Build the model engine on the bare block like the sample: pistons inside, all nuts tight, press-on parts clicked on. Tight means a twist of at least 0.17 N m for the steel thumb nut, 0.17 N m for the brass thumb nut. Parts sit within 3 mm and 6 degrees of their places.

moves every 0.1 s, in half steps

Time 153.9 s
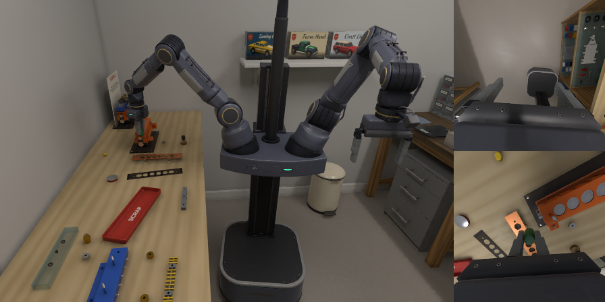C528 R394643569500600499524501597022e446540531 L604597418500600500400500507110e623528494

R533488584500470500500
R525494564500478500500
R513498532502488500500
hold
R501498502
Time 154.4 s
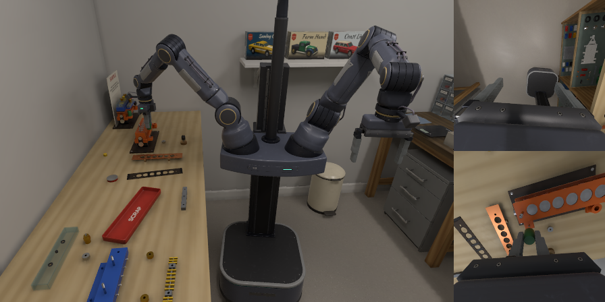C528 R399642583500600500507500600022e445540536 L604597418500600500400500507110e623528494

R501498502500500500500
hold
R502500500
hold
R502508500
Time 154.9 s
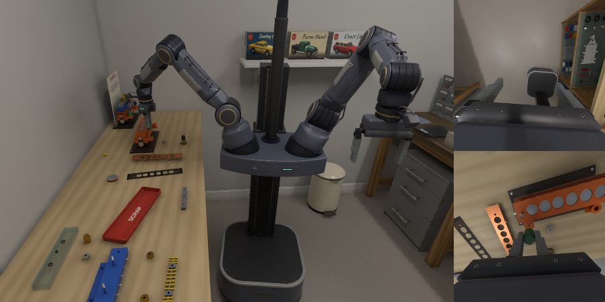C528 R399642583500600500507500600022e445540536 L604597418500600500400500507110e623528494

R500522500
R500536500
R502540500
R502534500
R502524500
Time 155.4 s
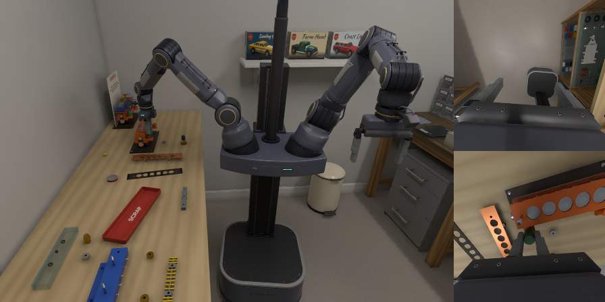C528 R399651582500600500507500600022e441544537 L603597418500600500400500507110e623528494

R501518502
R501516502
R502512500
hold
hold
R502508500
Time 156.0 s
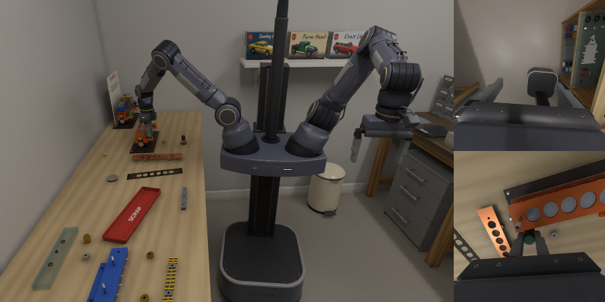C528 R399653582500600500507500600022e440546538 L604597418500600500400500507110e623528494

R502516500
R502522500
R502528500
R502528500
hold
hold
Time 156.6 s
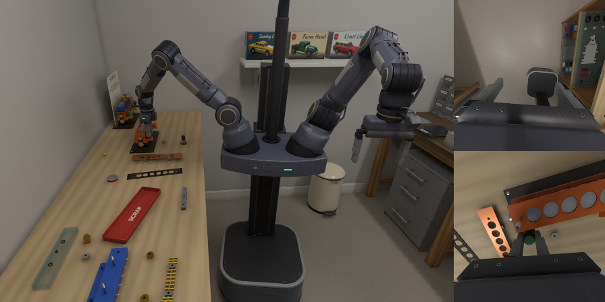C528 R399654582499600500507500600022e439546538 L604597418500600500400500507110e623528494

R502514500
R502502500
R502500500
R502498500499500498510
R501498502499500498507
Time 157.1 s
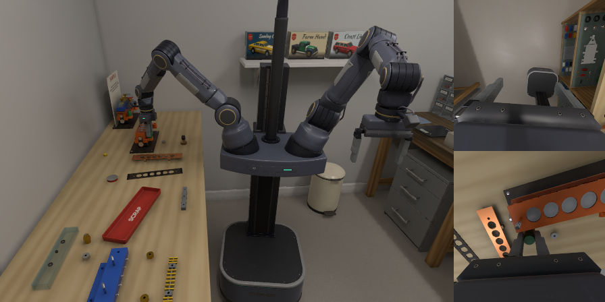C528 R399654582499600500507500600022e440546538 L604597418500600500400500507110e623529494

hold
hold
R502496500
R502478500
R504456501500500500507
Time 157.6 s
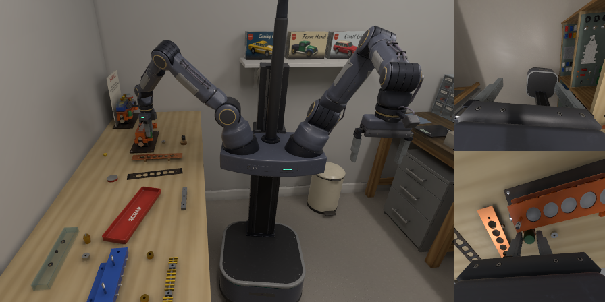C528 R399652582500600500507500600029e440545537 L603597418500600500400500507110e623528494

R511436497
R523432491
R549464477
R574502467
R584530461
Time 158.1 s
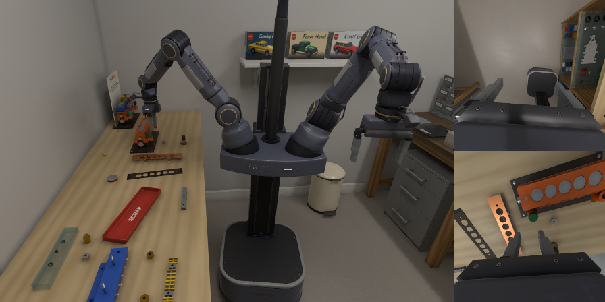C528 R408642578500600500507500600036e452535535 L604597418500600500400500507110e623528494

R582540461
R580544462
R575542465
R560532474
R544524480
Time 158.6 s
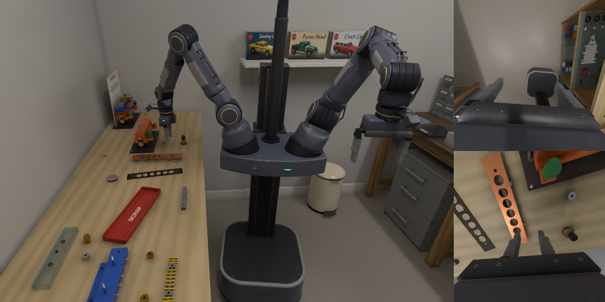C528 R426652569500600500507500600036e458530535 L604597418500600500400500507110e623528494

R523512491
hold
hold
hold
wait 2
R500502502
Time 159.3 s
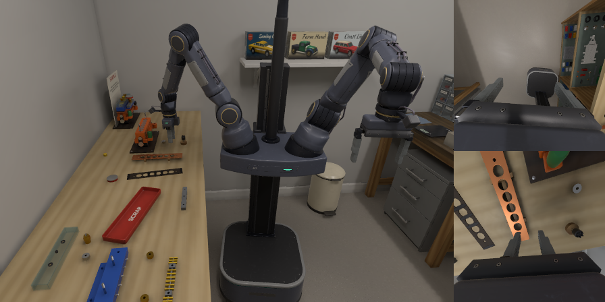C528 R430654567500600500507500600036e459530535 L604597418500600500400500507110e623528494

hold
hold
hold
B499500500
B491502500
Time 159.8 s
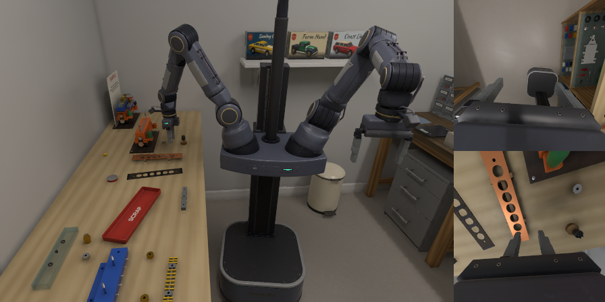C528 R430654567500600500507500600036e458531535 L604597418500600500400500507110e623528494

B477505500
B462508500
B451510501
B446511501
B448511501
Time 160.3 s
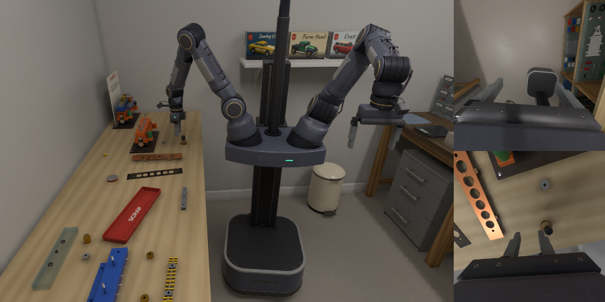C528 R437654590500600499507501600036e463531554 L610597441500600500400500507110e628528514

B457510500
B469507500
B486503500
hold
hold
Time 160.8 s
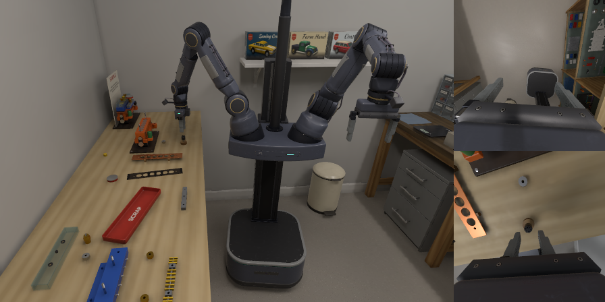C528 R440654600500600499507500600036e468531567 L613597451500600500400500507110e632528527

hold
hold
hold
hold
hold
